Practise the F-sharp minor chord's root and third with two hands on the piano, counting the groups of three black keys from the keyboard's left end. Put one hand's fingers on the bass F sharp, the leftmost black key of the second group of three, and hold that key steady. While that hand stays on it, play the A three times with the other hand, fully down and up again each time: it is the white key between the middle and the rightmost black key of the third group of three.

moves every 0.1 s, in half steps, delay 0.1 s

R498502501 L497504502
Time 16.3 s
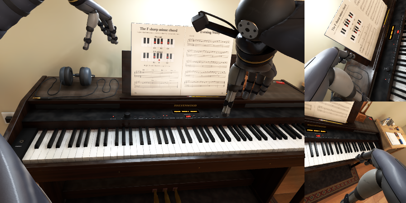C531 R551554348500600500561500580096t515488623i521606624m504606625r487607622l472604602e584521269 L460542409500600501440500420096t515512623i521394624m504394625r487393622l472396602e380542373

Rt507504501i500503499m500501500
Rt537527501i501509496m500509499r500504499
R498502504t558557487i503525486m500522495r499513495l497504497 L499504503
R499502503t551582467i505530479m500539482r497528485l494509493
R499502503t511588453i505530475m500535479r496531480l490516486 L499504503
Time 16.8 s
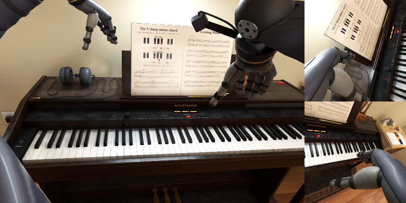C531 R551554348500600500561500580082t564525619i523621617m504622623r487615619l471605602e584521269 L460542409500600501440500420096t515512623i521394624m504394625r487393622l472396602e379542373

Rt486562464i503516485m501522484r496522484l491516485
Ri501505495m501507493r498509492l494508492
Rt488509496i499498502m500499501
Rt494494506i493474520m499473518r500489509l499499500
Rt492479512i491442527m499427517r502450520l502477512
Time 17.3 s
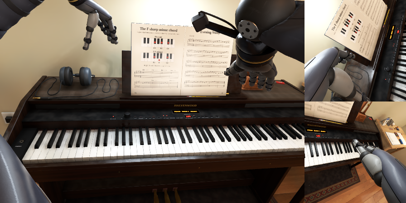C531 R551554348500600500561500580028t560601577i526637604m504649606r483642601l461617592e584521269 L460542409500600501440500420096t515512623i521394624m504394625r487393622l472396602e380542373

Rt482465511i493422519m501401481r505410499l510438505
Rt471457500i497438506m503424453r507414460l515425476
Rt471463493m502466455r506450446l512448458
Rt482478494i500490498m501494479l507483463
Rt491490496i500497499m500499494r500499488l503499484
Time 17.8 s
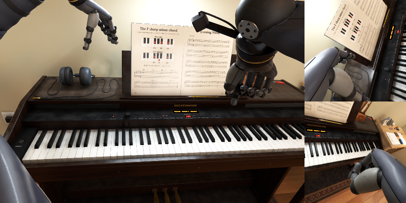C531 R551554348500600500561500579000t528550584i517555627m506544578r490540572l476538570e584521269 L460542409500600501440500420096t515512623i521394624m504394625r487393622l472396602e380542373

Ri500497499l501501494
Rt498497498i500495498l501500498 Lm500502500
Li498500500m500519499r500511501l500502501
Ri501496499 Li496500500m500544485r500542494l502524507
Ri500499500 Li495500500m501555462r502564467l506554496
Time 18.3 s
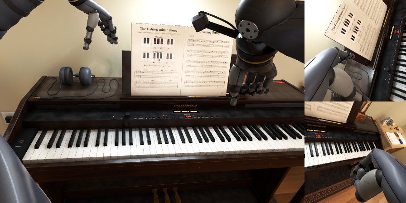C531 R551554348500600500561500579000t522544580i517549624m506543574r490540567l478539560e584521269 L460542409500600501440500420096t515512623i520394624m504406625r488400622l472398603e380542373

Lm502542456r503551448l507561468
Li498500500m502518469r502524456l504538454
Lm501504487r501504479l502512463
Lm500501494l500500483
Lt500499500i500501500m500500495r500499495l501500494
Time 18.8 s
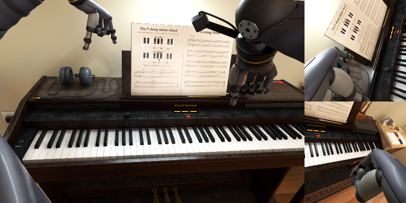C531 R551554348500600500561500579000t521544580i517548625m506543574r490540567l478539560e584521269 L460542409500600501440500420072t515512623i516395624m506456579r490461571l479461563e380542373

R489514513500494500500 L502520496500494500500t500491501i500509501
R479534531500486500500 L511544487500486500500t500487501i500512501
R467556550500476500500 L517572478500480500500t500485501i500515501
R459572560500470500500 L521590473502474499500t500487500i500514500
R455580565500466500500 L524598471502470499500t500487500i500513500
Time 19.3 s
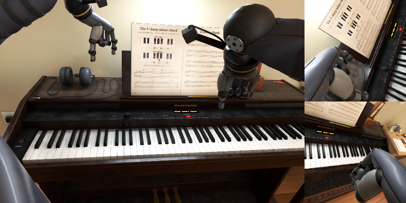C531 R546562355500600500550500587000t521544580i517548625m506543574r490540567l478539560e583524273 L463552406500600501449501414050t515498624i516410625m506456574r490460566l479461559e378544372

R457582564500466500500 L524602471502468499500t500486500i500512500
R459586563500466500500 L523602472502470499500t500487500i500512500
R460588562500466500500 L519602474501470497500t500490500i500512500
R463592558503466501500 L519604477501468497500t500491500i500505500
R462594553503464501500 L517606478500468500500t500493500i500504500e554544523
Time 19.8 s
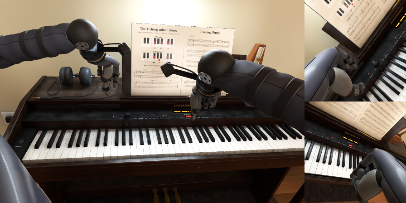C531 R535584371500600499520501598000t521544580i517548625m506543574r490540567l478539560e578537284 L469579398500600503476503403022t515479624i516429625m506456574r490460566l479461559e381551373

R466598549500464500500 L515604482500470500500t500497500i499503500
R470600544500466500500 L512604486502470499500t500501500i500501500
R477598535503468501500 L510600489502470499500t500493498i500508498m500500499r500500498l500499499
R483590527503472501500 L505590492502474499500t500499500i500501500m500501500r500500499l500499500
R491576515500478500500 L502574496500480500500t500493499i500507499m500500499r500500499l500500499
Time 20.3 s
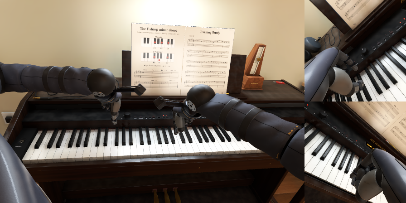C531 R528609382500600500489500599000t521544580i517548625m506543574r490540567l478539560e571551292 L473606393500600504504504400012t515472624i516435625m506456574r490460565l479461559e390564375

R495558508500482500500 L502558499500484500500t501489497i502511497m500500497r500500497l500500498
R498536504500488500500 L498536501500490500500t500502501i500498501m500500501r500500501l500500501
R499516503 L498516501
Lt499508502m500500502
Li499497500
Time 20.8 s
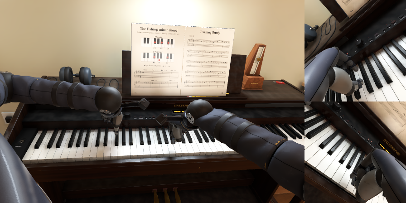C531 R527619384500600499478501598000t521544580i517548625m506543574r490540567l478539560e568558293 L474616393499600505514505401011t515472624i516434626m506457574r490460566l479461559e394571375

hold
hold
R499504503 L497504502
R498504504 L496506505
hold
R498504504
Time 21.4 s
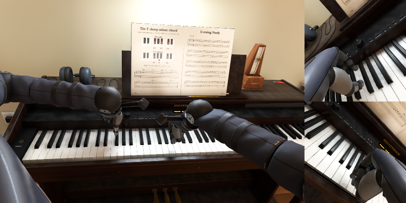C531 R527620384500600500478500598000t521544580i517548625m506543574r490540567l478539560e568558293 L473616393499600505513505401014t515473624i515433625m506457574r490460566l479461560e394571375

hold
hold
R498506501 L500520500e522506505
R500512500 L503538501
R500514500 L501540502
R501510502 L498534501
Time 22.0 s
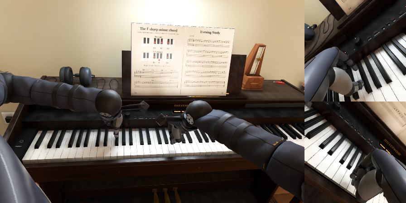C531 R527621384500600500478500598000t521544580i517548625m506543574r490540567l478539560e568559293 L474619393499600505513505401014t515473624i515433625m506457574r490460566l479461560e394571374

R499508503 L498526501
L498518501
L499512503
L498508501
hold
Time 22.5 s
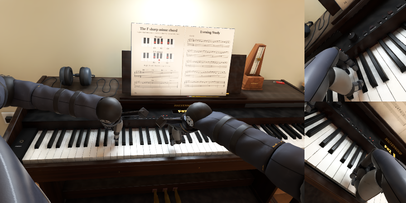C531 R527622384500600500478500598000t521544580i517548625m506543574r490540567l478539560e568559293 L474624393500600505513505401014t515474624i515433625m506457574r490460566l479461560e394573374

hold
R498514501
R498524501 L498510501t501501500
R499532503
R500534504
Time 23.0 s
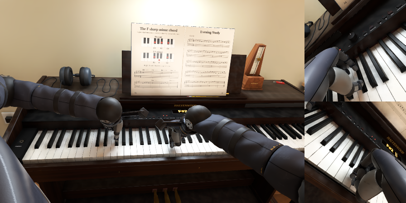C531 R527625383500600500478500598000t521544580i517548625m506543574r490540567l478539560e567560293 L474624393500600505514505401014t515473624i515433625m506457574r490460566l479461560e394573374

R499524503
hold
R498492501500500500500
R498480501 Li500499501
R499482503
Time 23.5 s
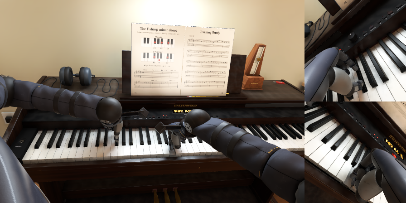C531 R527626383500600500478500598000t521544580i517548624m506543574r490540567l478539560e567562293 L474624393500600505514505401014t514474624i515433625m506457574r490460566l479461560e394573374

R500498504 Lt502501501
R500518504 Lt501500500
R498530504 Lt500499500
R499526503i500498500
R499510503
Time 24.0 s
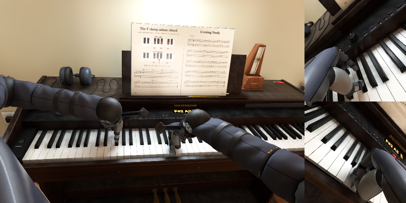C531 R527627384500600500478500598000t521544580i517547624m506543574r490540567l478539560e567562293 L474624393500600505514505401014t516474624i515433626m506457574r490460566l479461560e394573374

R499492503i500501500 Lt499500500
R499478503
R499482503i500502501 Li499498500
R499498503
R499518503
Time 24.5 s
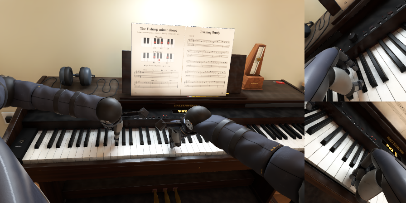C531 R527624383500600500478500598000t521543580i518546624m506543574r490540567l478539560e567561293 L474624393500600505514505401014t515473624i515433626m506457574r490460566l479461560e394573374

R498532504
R498526504 Li500499500
R499510503i499502500
R499492503
R499478503 Lt500501500
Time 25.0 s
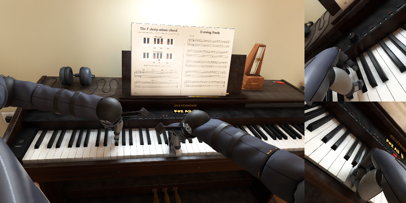C531 R527628383500600500478500598000t521544580i518546624m506543574r490540567l478539560e567562293 L474624393500600505514505401014t515473624i515433625m506457574r490460566l479461560e394573374

R498480504
R499496503
Ri500502501
hold
hold
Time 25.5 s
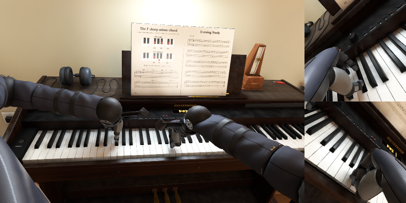C531 R527624384500600500478500598000t521543580i518546624m506543574r490540567l478539560e567560293 L474624393500600505514505401014t515474624i515433625m506457574r490460566l479461560e394573374

Li500498500
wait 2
Li500499500
Lt500498500i500502500
Lt501493499i501506499m500500498r500500498l500500498
Lt501490498i502510498m500500497r500500497l501500497
R499490503 L498494501t501495499i501504499r500500498l501500498
R498464501 L497468499t500516503i499483503m499500500l501500500
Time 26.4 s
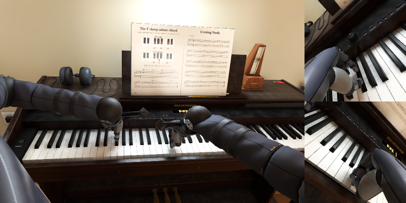C531 R527624383500600500478500598000t521544580i518547624m506543574r490540567l478539560e567561293 L474624393500600504513504401004t516467623i516439624m506457572r490460564l479461557e394573374

R500438496 L500440496t499536502i498461502m500500502r500500502l500500502
R502422487 L499422487t499541500i499460499e528480518
R503416477 L502418476t500529497i500474496m500500502e534478521
R503420466 L503420466t500515497e545472524
R503430458 L506430459e549450531
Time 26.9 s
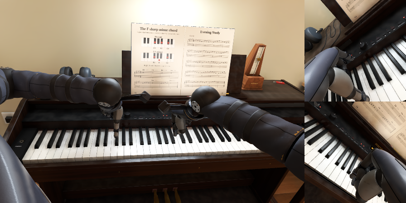C531 R527605380500600500478500598000t521544580i518547624m506543574r490540567l478539560e572551290 L474606388500600505513505401068t515509624i515396624m506457574r490460566l479461559e396568376

R505446457 L506446456e554424535
R504466467 L504466467e545434528
R501486486 L499486487e535468516
Le527492509
R498504504
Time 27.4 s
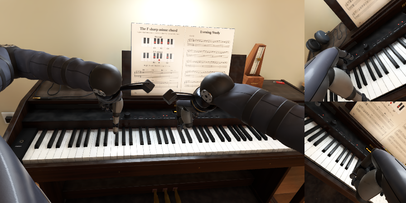C531 R528594371500600500478500598000t521544580i518547624m506543574r490540567l478539560e578544284 L476595380499600505513505401072t515512623i515394623m506457574r490460566l479461559e401554381

hold
hold
hold
L498506501
R498502501
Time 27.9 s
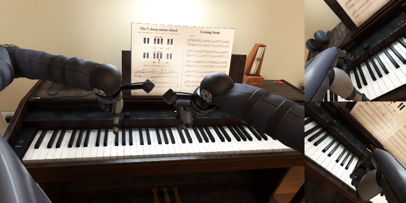C531 R528594371500600500478500598000t521544580i518547624m506543574r490540567l478539560e578544284 L476595380499600505513505401072t515512623i515394623m506457574r490460566l479461559e401554381

hold
hold
hold
hold
hold
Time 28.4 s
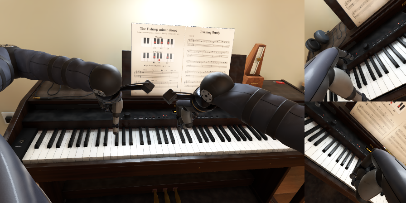C531 R528594371500600500478500598000t521544580i518547624m506543574r490540567l478539560e578544284 L475595380499600505513505401072t515512623i515394623m506457574r490460566l479461559e401554381

hold
L499502503
hold
hold
hold
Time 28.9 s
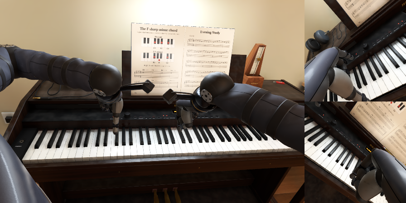C531 R528594371500600500478500598000t521544580i518547624m506543574r490540567l478539560e578544284 L476595380499600505513505401072t515512623i515394623m506457574r490460566l479461559e401554381

done
